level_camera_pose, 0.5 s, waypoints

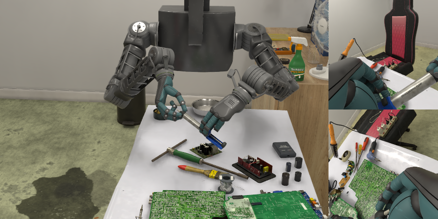R 54 572 1334, 72 43 -55, -68 59 -43, 11, tips 16 36 123, 23 61 124, 6 63 125, -10 40 64. L 133 610 1277, -44 89 14, 56 15 82, 19, tips 16 -31 124, 23 -65 125, 5 -65 124, -10 -43 55. Camera 820, 0 39 92, 100 0 0
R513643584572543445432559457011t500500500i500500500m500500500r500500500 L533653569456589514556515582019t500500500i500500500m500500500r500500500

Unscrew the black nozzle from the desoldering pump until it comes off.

R513643583572542445433523430000t504535482i498482493m499479491r500501494 L533652569456588514556515582004t502464482i498520492m500519491
